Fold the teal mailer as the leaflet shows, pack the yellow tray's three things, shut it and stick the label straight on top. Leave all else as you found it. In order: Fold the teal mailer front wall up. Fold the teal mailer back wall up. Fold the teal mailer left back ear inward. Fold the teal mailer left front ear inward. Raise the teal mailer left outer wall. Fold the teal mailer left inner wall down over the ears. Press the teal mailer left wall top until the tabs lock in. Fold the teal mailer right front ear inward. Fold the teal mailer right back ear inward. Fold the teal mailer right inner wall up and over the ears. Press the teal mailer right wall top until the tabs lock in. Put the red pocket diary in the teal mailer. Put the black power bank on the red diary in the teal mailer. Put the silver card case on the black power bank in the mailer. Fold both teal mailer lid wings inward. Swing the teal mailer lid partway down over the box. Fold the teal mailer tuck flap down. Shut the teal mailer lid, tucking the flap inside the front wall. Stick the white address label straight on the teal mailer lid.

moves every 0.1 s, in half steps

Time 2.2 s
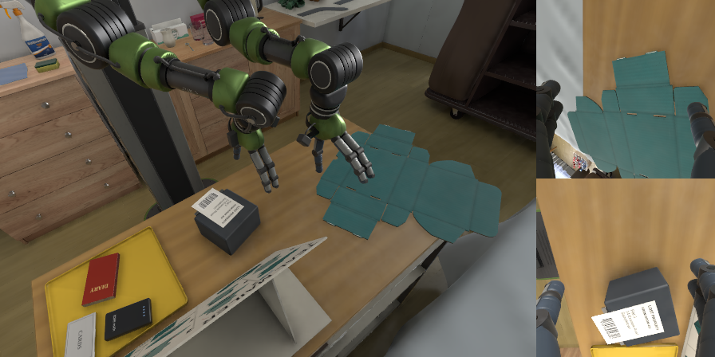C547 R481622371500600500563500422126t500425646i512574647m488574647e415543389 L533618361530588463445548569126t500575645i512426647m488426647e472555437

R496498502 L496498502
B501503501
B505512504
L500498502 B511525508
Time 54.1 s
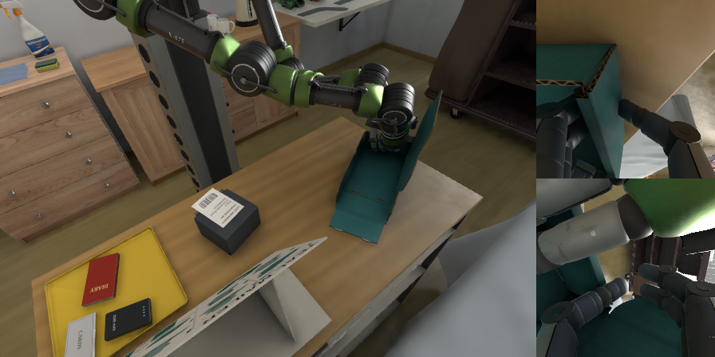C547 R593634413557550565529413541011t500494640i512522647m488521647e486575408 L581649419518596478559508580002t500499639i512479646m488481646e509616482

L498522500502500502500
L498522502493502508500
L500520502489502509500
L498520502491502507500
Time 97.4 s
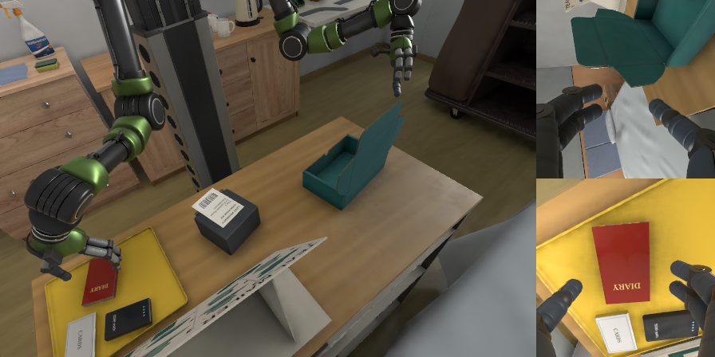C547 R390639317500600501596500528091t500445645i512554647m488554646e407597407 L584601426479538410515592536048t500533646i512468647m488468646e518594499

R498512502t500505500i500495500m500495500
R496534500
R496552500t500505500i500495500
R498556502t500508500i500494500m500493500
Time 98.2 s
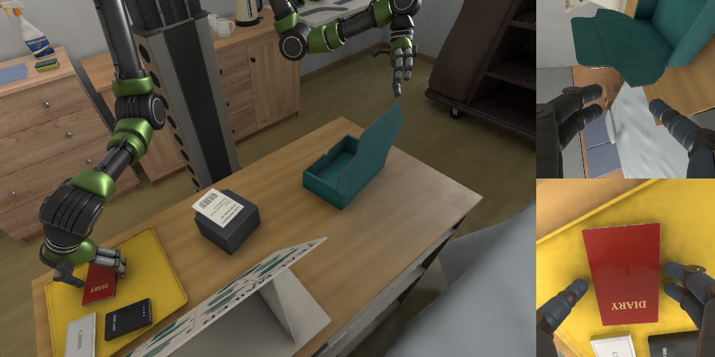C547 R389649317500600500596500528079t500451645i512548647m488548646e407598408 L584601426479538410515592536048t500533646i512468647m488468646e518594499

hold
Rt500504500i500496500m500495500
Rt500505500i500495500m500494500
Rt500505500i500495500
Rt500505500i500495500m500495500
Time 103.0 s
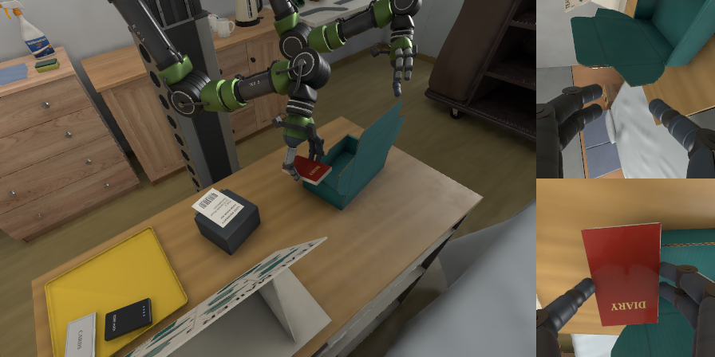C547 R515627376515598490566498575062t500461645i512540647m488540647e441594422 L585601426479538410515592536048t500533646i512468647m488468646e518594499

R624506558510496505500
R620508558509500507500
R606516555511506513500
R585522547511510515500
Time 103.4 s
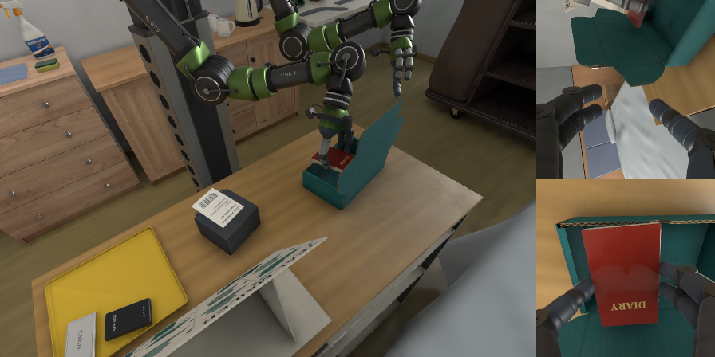C547 R538629387510599496565496576062t500461645i512540647m488540647e460584421 L585601426479538410515592536048t500533646i512468647m488468646e517594499

R552518532507508513500
R523510516
hold
hold
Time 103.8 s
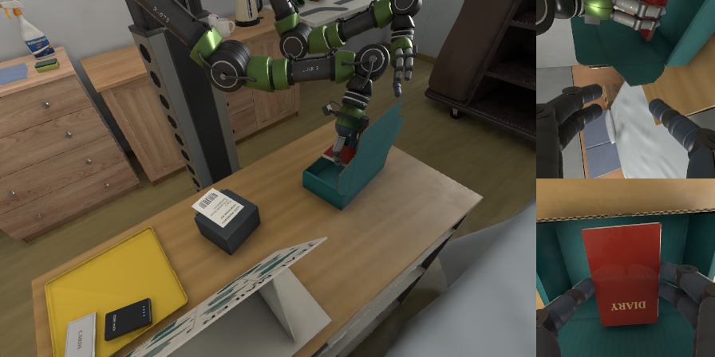C547 R545632391504600499568498573062t500461645i512540647m488540647e469577421 L585601426479538410515592536048t500533646i512468647m488468646e517594499

hold
hold
hold
hold
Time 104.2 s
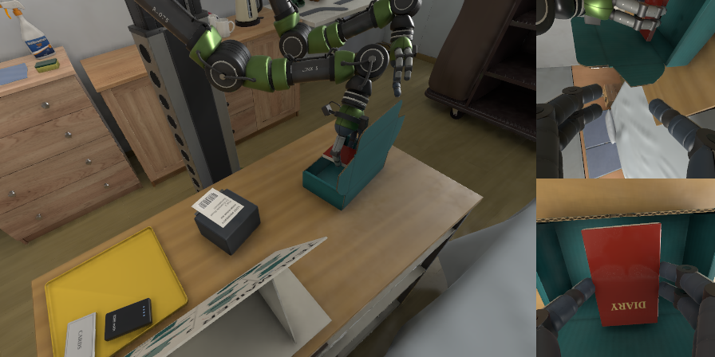C547 R545632391505600499568498573062t500461645i512540647m488540647e469577421 L584601426479538410515592536048t500533646i512468647m488468646e517594499

R496496500
hold
hold
R496498500
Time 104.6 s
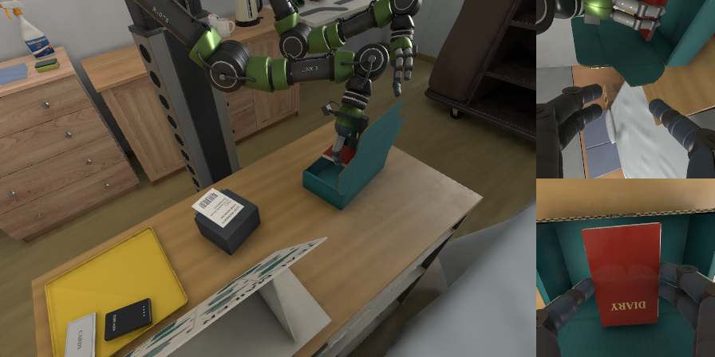C547 R545632391505600499568498573062t500461645i512540647m488540647e469577421 L585601426479538410515592536048t500533646i512468647m488468646e517594499

hold
hold
R502516494502504504500
R507536491503506508500
R507554492503506508500
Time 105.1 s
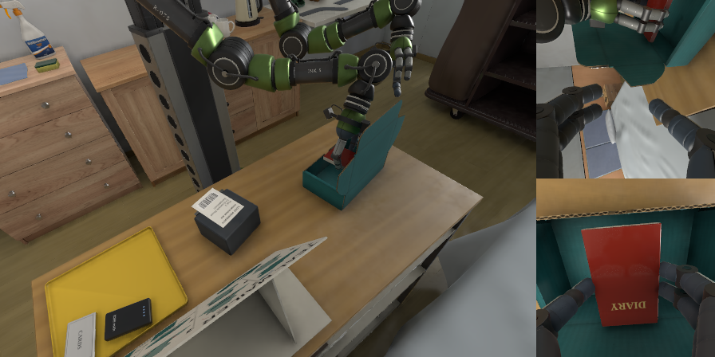C547 R545635390502600500569499572062t500461645i512540647m488540647e471575420 L584601426479538410515592536048t500533646i512468647m488468646e517594499

R502562496
R498564500
R496560500
R496548500
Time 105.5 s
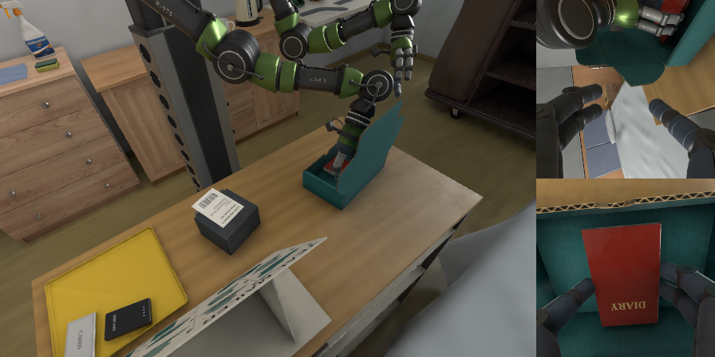C547 R546645390500600500570500571062t500461645i512540647m488540647e475571419 L585601426479538410515592536048t500533646i512468647m488468646e517594499

R496536500
hold
hold
R496500502
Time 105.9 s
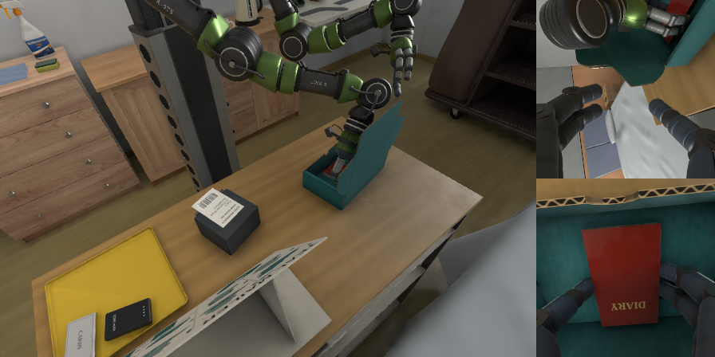C547 R546650389500600500570499571062t500461645i512540647m488540647e476569419 L585601426479538410515592536048t500533646i512468647m488468646e517594499

hold
hold
hold
R496498500t500513499i500489499m500488499
Rt500504500i500496500m500496500
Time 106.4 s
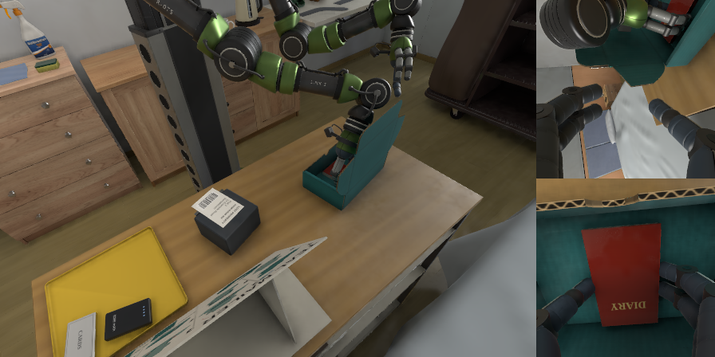C547 R546650390500600500570499571063t500460645i512540647m488540647e476569419 L585601426479538410515592536048t500533646i512468647m488468646e517594499

Rt500499500i500501500m500501500
Rt500498500i500502500m500502500
Rt500497500i500504500m500504500
Rt500496500i500504500m500504500
Rt500488500i500511500m500511500
Rt500481500i500518500m500518500
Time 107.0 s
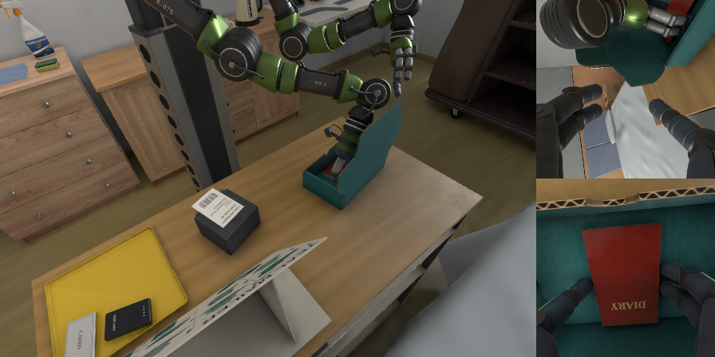C547 R546650390500600500570499571075t500454645i512546647m488546647e476569419 L585601426479538410515592536048t500533646i512468647m488468646e517594499

Rt500479500i500520500m500520500
hold
hold
Rt500498500
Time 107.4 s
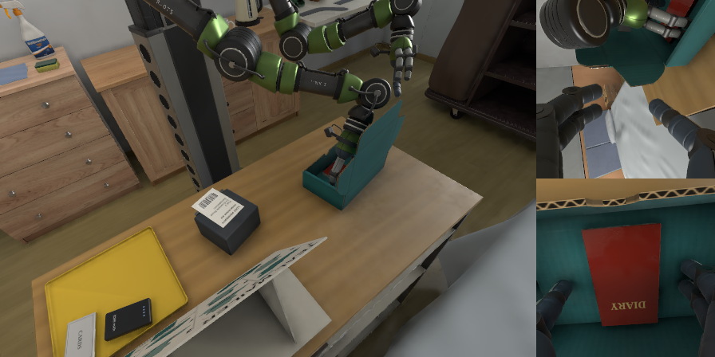C547 R546650390500600500570499571115t500433645i512565647m488565647e476569419 L585601426479538410515592536048t500533646i512468647m488468646e517594499

hold
R498496500
R496490500
R494454504
R487418507498500498500
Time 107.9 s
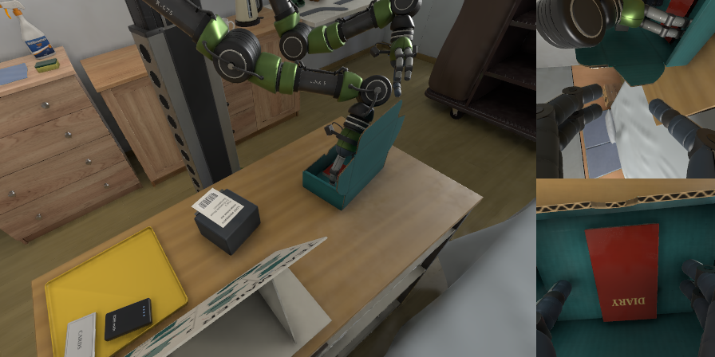C547 R546646390500600500570500571115t500433646i512565647m488565647e475570419 L585601426479538410515592536048t500533646i512468647m488468646e517594499

R478394502497494490500
R462396495493488481500
R438416475492486479500
R419440454491490481500
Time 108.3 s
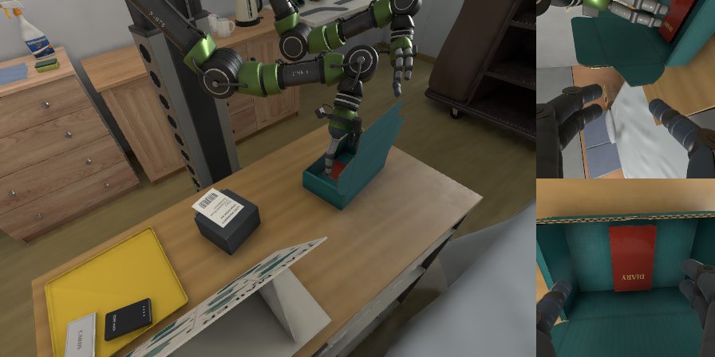C547 R540630388510599497566496575115t500433646i512565647m488565647e463581421 L584601426479538410515592536048t500533646i512468647m488468646e517594499

R401464434491496489500
R392480419492502493500
R384488415494508500500
R383490410496510502500
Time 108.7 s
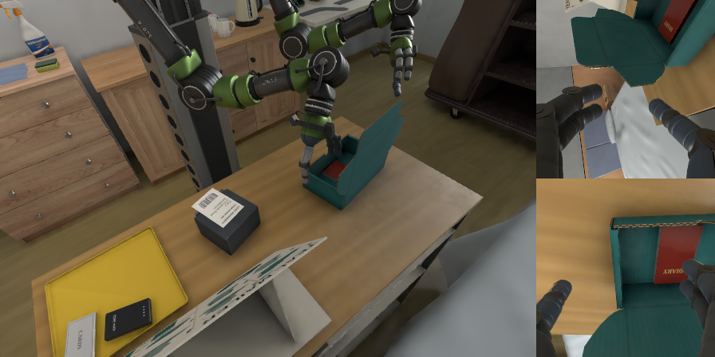C547 R522627375514599493566496575115t500433646i512565647m488565647e448590420 L584601426479538410515592536048t500533646i512468647m488468646e517594499

R383490412496512506500
R383492410498514506500
R383492410499516508500
R383494410501518508500
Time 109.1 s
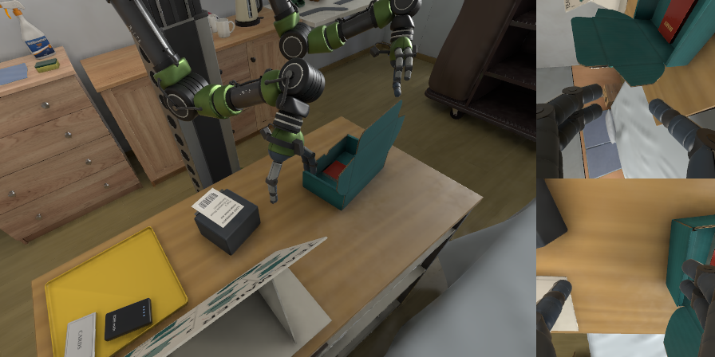C547 R503625360510599491572499569115t500433646i512565647m488565647e438594417 L584601426479538410515592536048t500533646i512468647m488468646e518594499

R385496413503518508500
R385496413505520508500
R383498412507520509500
R383498412507522509500
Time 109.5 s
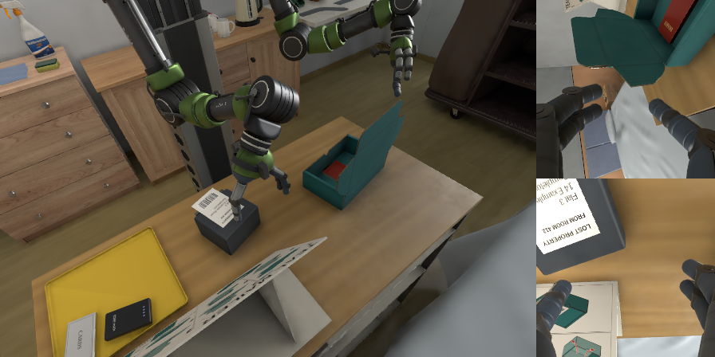C547 R484625345505600494579500561115t500433646i512565647m488565647e432595413 L584601426479538410515592536048t500533646i512468647m488468646e518594499

R380500414509522509500
R382500414511522507500
R380500414510520505500
R382500414506516502500
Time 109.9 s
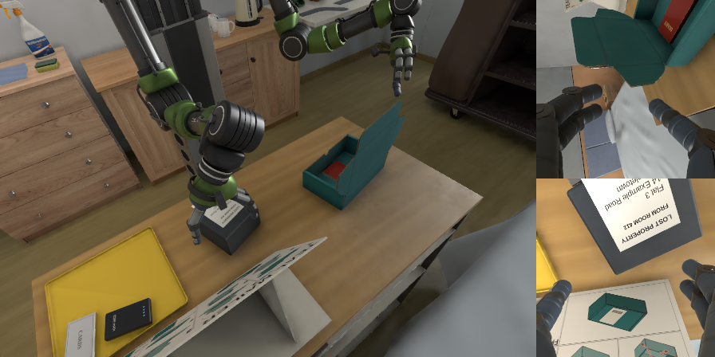C547 R465625331501600500586499551115t500433646i512565647m488565647e429594406 L584601426479538410515592536048t500533646i512468647m488468646e518594499

R380502414502514502500
R380502414500512502500
R380500416498512502500
R382500416498512500500
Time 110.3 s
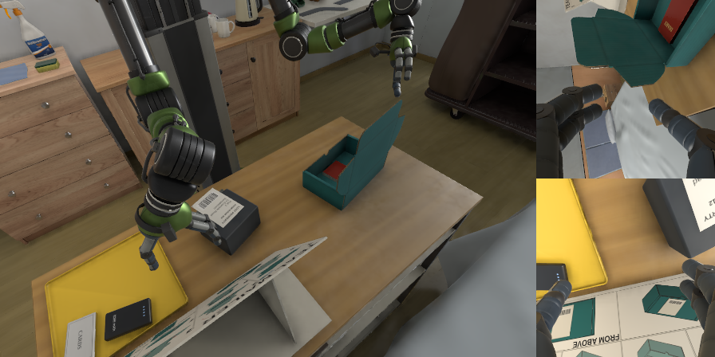C547 R445626316501600501590499544115t500433646i512565647m488565647e424593399 L584601426479538410515592536048t500533646i512468647m488468646e518594499

R382500416498512500500
R382504416498512500500
R388516419498510502500
R394536425498510502500
